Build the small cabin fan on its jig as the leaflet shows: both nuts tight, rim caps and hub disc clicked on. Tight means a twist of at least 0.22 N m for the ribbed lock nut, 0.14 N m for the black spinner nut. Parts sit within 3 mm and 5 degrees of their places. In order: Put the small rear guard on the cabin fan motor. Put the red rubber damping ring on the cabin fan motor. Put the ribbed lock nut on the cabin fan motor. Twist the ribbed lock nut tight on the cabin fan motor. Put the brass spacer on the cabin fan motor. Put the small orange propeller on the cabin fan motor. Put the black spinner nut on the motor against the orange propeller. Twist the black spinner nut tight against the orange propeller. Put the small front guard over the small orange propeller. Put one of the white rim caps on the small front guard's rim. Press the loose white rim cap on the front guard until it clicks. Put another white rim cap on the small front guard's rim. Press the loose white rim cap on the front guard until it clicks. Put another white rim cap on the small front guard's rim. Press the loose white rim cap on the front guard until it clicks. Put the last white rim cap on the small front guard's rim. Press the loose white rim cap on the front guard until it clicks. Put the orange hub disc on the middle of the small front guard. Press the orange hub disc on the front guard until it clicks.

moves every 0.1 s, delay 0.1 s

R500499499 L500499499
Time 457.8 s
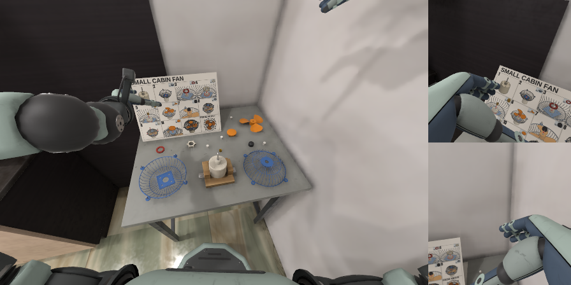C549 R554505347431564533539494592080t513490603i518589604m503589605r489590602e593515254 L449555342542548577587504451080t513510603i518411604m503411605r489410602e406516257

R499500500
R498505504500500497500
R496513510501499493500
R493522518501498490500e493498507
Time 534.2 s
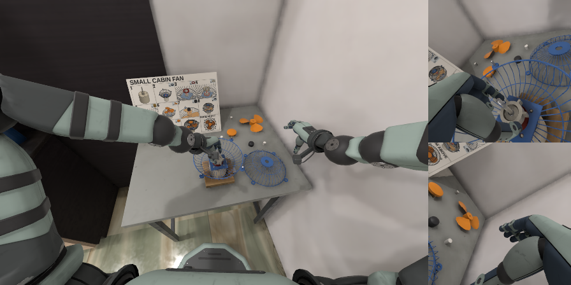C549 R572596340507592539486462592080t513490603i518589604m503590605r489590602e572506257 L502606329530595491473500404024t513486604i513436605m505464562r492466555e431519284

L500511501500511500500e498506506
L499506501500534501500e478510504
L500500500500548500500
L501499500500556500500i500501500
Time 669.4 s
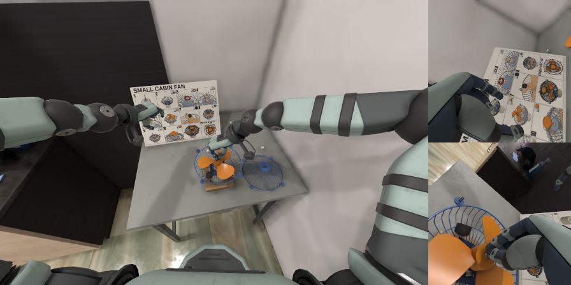C549 R504609328500600500403500526000t513537604i520543605m505540605r492535551e578528286 L447585353500591541447535423030t513491604i513432605m505463562r492466556e403519259

R500500499501529500500t501508497e496493496
R500500499501529500500
R500500498500528500500t501510496i498495498m499495497
R500500498500528500500
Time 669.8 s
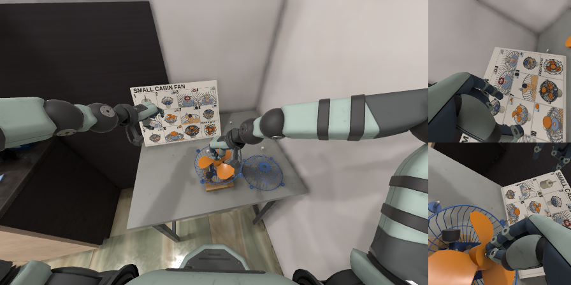C549 R504609329500600501423500563000t514537604i520543605m506541605r492535551e575524283 L447585353500591541447535423030t513491604i513431605m505463562r492466556e402519259

R499500499500528500500t501511496i498494498
R499500499500528500500t501512495i498493497m500495497
R500500499500528500500t501513495m500493497
R500500499500529500500t500508497i498495498m500496498
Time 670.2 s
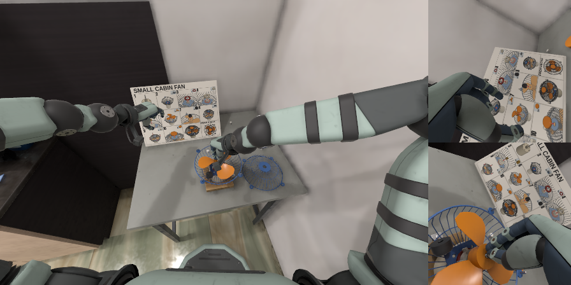C549 R504609329500600501450500587000t513538604i520543605m505540604r492535551e567520282 L447585353500591541447535423030t513491604i513431605m505463562r492466556e403519259

R500500499500529500500t500505498i499497499m499498499
R500500499500527500500t500507497i498496498
R501500499500517500500t500508497i498494498m499498499
R501500499500507500500t500509496m500497498
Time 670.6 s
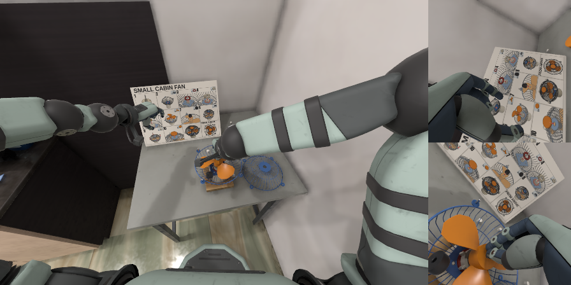C549 R504608329500600500488500599000t514538604i520543605m505539604r492535551e553516280 L447585353500591541447535423030t513491604i513431605m505463562r492466556e403519259

Rt500510496i498493497r500500499
Rr500500498
hold
Rt500503498i500499499m500502500r500500501
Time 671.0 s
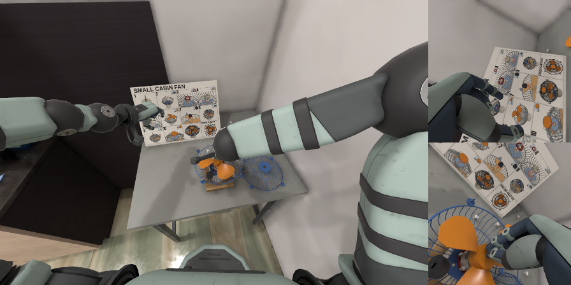C549 R504609329500600500495500600000t514538603i520544605m506539604r492535549e550516280 L447585353500591541447535423030t513491604i513431605m505463562r492466556e403519259

Rt499489500i501512501m500512501r500499504
Rt499481501i501513500m500517501r500498506
Rt498480502i500514500m500518502r500499505
Rt499487501i500510499m500515501
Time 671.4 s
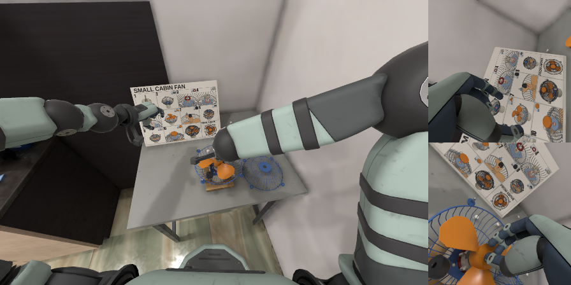C549 R504609329500600500494500600013t513527604i520554606m506551604r492533554e550516280 L447585353500591541447535423030t513491604i513431605m505463562r492466556e403519259

Rm500508501
Rm500503500
Rt500499500
hold
hold
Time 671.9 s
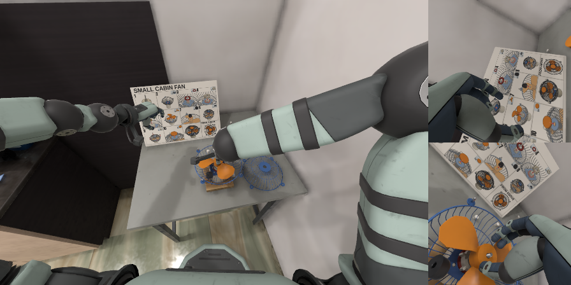C549 R504609329500600500494500600031t513518605i520562605m506561605r492534555e550516280 L447585353500591541447535423030t513491604i513431605m505463562r492466556e403519259

hold
R501499499500498500500
R501499499500488500500e517504505
R501500499500476500500
R502500499499462500500
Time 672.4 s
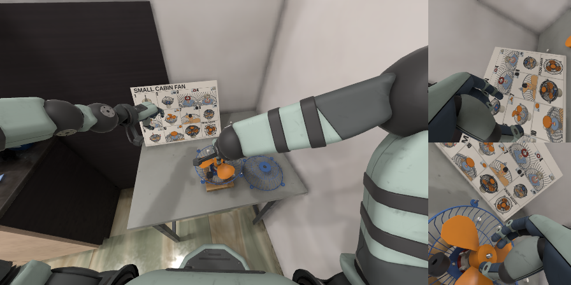C549 R504609329501600500483500598031t513517605i520562605m506561605r492534555e554517281 L447585353501591541447535423030t513491604i513431605m505463562r492466556e403519259

R502499499499451500500
R502499499500445501500
R501499499500443501500
R501499499500442501500
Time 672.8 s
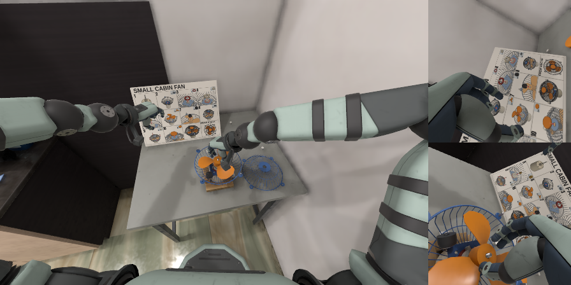C549 R503609328501600500417501555031t513517605i520562605m506561605r492534555e576525284 L446585353500591541447535423030t513491604i513431605m505463562r492466556e402519259

R501499499500442501500e504520515
R501499499500443501500
R501499498500443500500
R501499498500442500500
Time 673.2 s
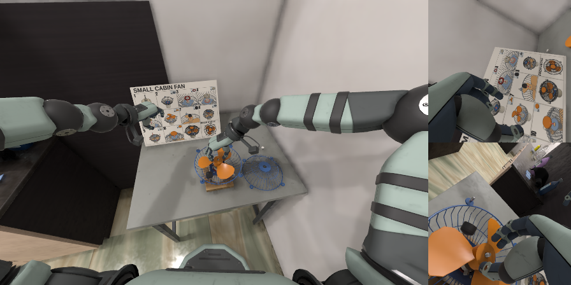C549 R504608328501600500401501485031t513517605i520562605m506561605r492534555e576530289 L447585353500591541447535423030t513491604i513431605m505463562r492466556e402519259

R501500498499443500500
R501500498499453500500
R501500498500466500500
R501499498500481500500
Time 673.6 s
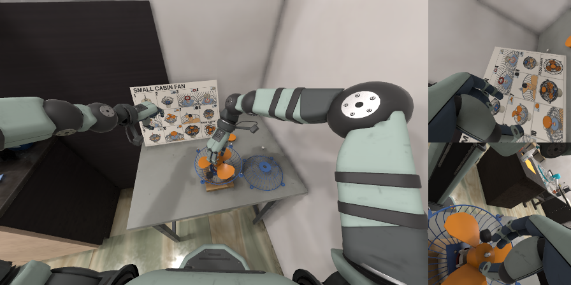C549 R504608328501600500437501422031t513517605i520562605m506561605r492534555e559533295 L447585353500591541447535422030t513491604i513431605m505463562r492466556e403519258

R502499498
hold
hold
Rt500502500m500499500
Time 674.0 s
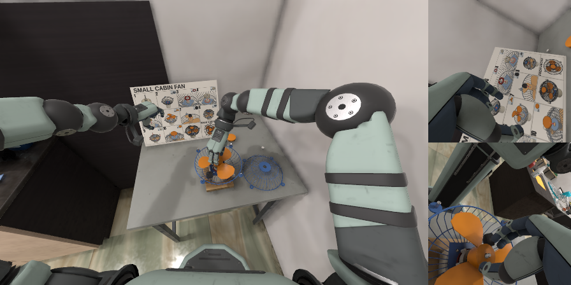C549 R504608328501600500446501416031t513517605i520562605m506561605r492534555e554534296 L447585353500591541447535423030t513491604i513431605m505463562r492466556e403519258

Rt500505500i500496500m500495500
Rt500505500
R501500499500501500500t500505500m500495500
Rt500505500i500496500m500495500
Rt500504500m500495500
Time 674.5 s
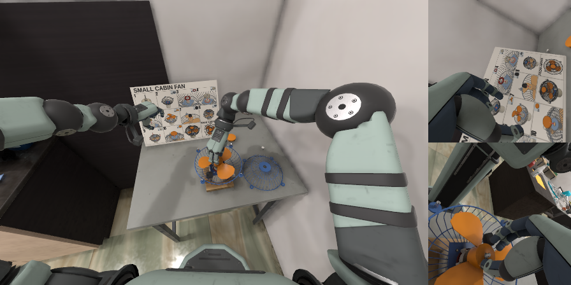C549 R504609328501600500445501416022t513522605i520558605m506556605r492534555e554534295 L447585353500591541447535423030t513491604i513431605m505463562r492466556e403519258

Rt500504500i500496500m500495500
Rt500504500i500496500m500495500
Rt500505500i500496500m500495500
Rt500505500i500496500m500495500
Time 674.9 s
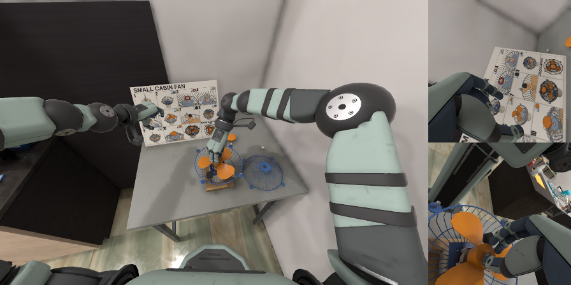C549 R504609328501600500445501416012t513527605i520554605m506551605r492534555e554534296 L447585353500591541447535423030t513491604i513431605m505463562r492466556e403519258

Rt500505500i499496500m500495500
R501499499500504500500t500505500i499496500m500495500
R500499499500514500500t500505500i500496500m500496500
R500499498500523500500i500496500
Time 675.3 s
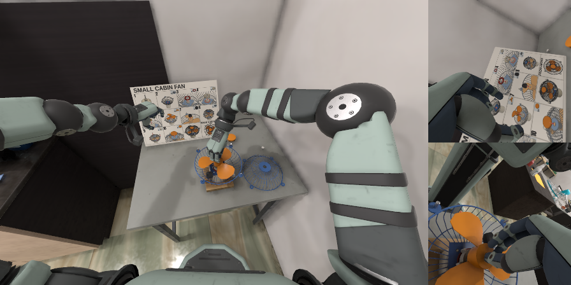C549 R504609328501600500443501418002t513532605i520549605m506545605r492534555e555534295 L447585353500591541447535423030t513491604i513432605m505463562r492466556e403519258

R501499498501528500500t500500499i500496500
R501499498501528500500i500495500
R501500499500528500500t500505499i500500499m500498499e526500495
R500499499500528501500t501513496i499497498m499495497r500500499
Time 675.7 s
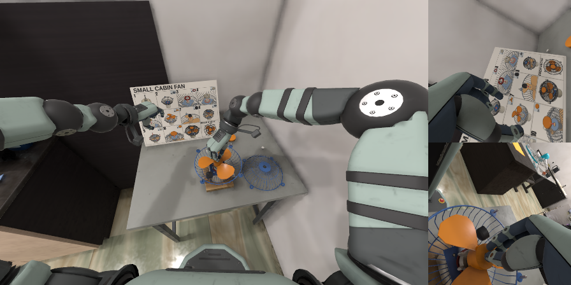C549 R504608328501600500417501444000t513533605i520544605m506543605r492534555e564532293 L447585353500591541447535423030t513491604i513431605m505463562r492466556e403519258

R501500499500529501500t502523491i498494496m499490494r500500497
R501499499500529500500t503529485i497489495m498487492
R500500499500528500500t503524488i498490496m500489494
R498500499501528500500t502516492i498493497m501496498r500500498
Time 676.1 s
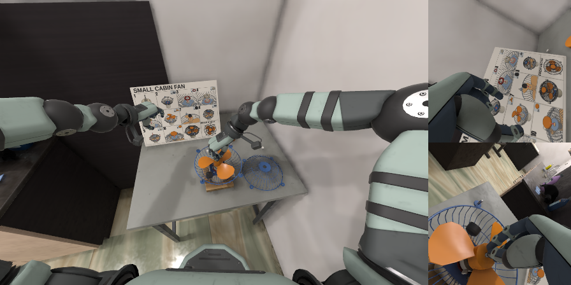C549 R504608328501600500401501483000t513540603i519544604m503537602r492534553e574531290 L446585353500591541447535423030t513491604i513431605m505463562r492466556e402519259

R499499499501528500500r500500498
R500499499500528500500t502513493i497491496m500498499r500500498
R501499499500528500500t503514492m500498499r500500498
R501499499500528500500t503515492i498489496m500497499r500501498e500495496
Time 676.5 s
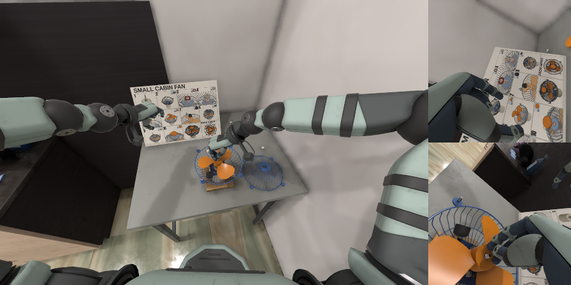C549 R504608328501600500403501524000t512545602i520545605m504534601r492534551e578528286 L447585353500591541447535423030t513491604i513431605m505463562r492466556e403519259

R500499499501528500500t503516491i497489495m500497498
R500500500501525500500t503517490i497489495m500496498r500501498
R500499499500518500500t503518489i497489494
R500499499500512500500i498489495m500496498r500501499
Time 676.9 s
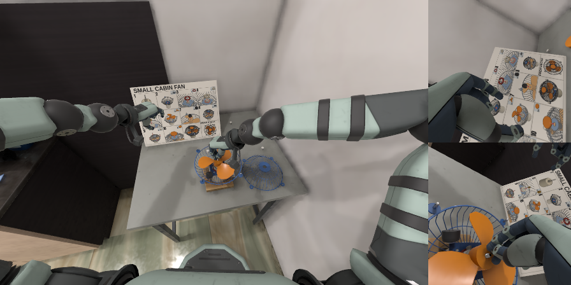C549 R503609329500600500422500563000t512545601i519544605m504533600r492535548e576525284 L447585353500591541447535423030t513491604i513431605m505463562r492466556e403519259

R501500499500510500500r500501499
R501500499500510500500
R501500499500509500500
R500499499500512500500
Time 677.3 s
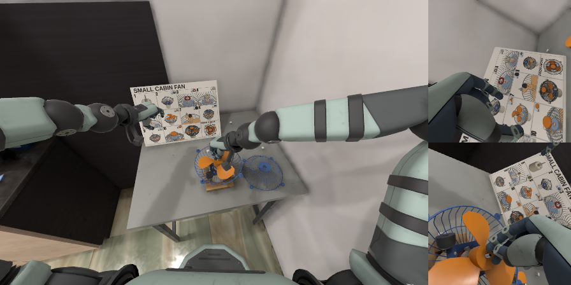C549 R504609329500600500431500573000t513547601i520542604m504533601r492536547e574523283 L447585353500591541447535423030t513491604i513432605m505463562r492466556e403519259

R501499499500520500500
R500499499500526500500
R500500498500528499500
R500500499500528499500
